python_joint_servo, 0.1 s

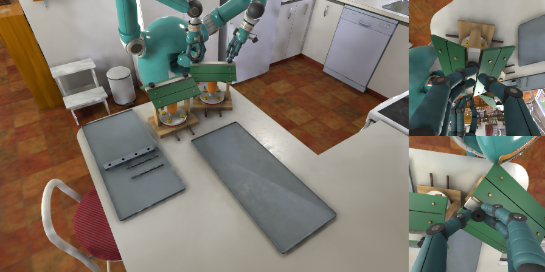R joints 171 43 -124 113 -23 64 143, 288 -15 262, 0 0 -100, -16 99 0, 15, tips 0 -16 145, 12 16 146, -12 17 146. L joints 141 71 -110 100 -30 78 18, 385 124 280, -20 -37 -91, 89 -46 0, 4, tips 0 11 146, 12 -10 146, -12 -10 146. Torso joints 473. Base. Camera 1319 -614 874, -61 39 -69, 53 85 0
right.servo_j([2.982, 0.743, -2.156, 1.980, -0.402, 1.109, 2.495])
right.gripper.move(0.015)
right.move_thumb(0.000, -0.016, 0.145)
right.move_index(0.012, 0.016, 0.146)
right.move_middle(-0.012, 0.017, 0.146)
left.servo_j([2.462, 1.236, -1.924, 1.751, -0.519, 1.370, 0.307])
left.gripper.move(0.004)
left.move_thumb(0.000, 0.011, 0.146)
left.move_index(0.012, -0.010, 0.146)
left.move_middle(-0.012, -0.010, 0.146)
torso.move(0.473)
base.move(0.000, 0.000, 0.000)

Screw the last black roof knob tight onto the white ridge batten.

right.servo_j([2.982, 0.743, -2.154, 1.982, -0.404, 1.108, 2.639])
right.gripper.move(0.001)
right.move_thumb(0.000, 0.006, 0.134)
right.move_index(0.012, -0.002, 0.139)
right.move_middle(-0.012, -0.002, 0.138)
left.servo_j([2.460, 1.238, -1.926, 1.755, -0.522, 1.365, 0.307])
left.gripper.move(0.006)
left.move_thumb(0.000, 0.011, 0.145)
left.move_index(0.012, -0.014, 0.148)
